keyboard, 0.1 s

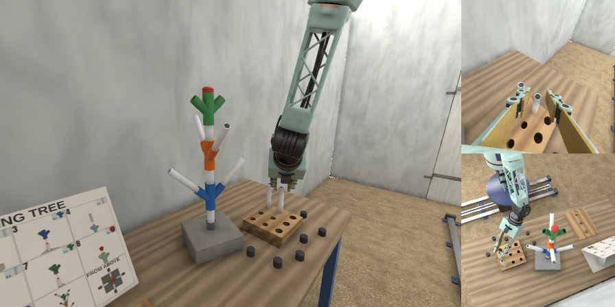R 219 365 819, 15 71 69, 98 -1 -20, 44. Camera 534, 0 27 96, 100 -1 0

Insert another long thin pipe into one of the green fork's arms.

> f6
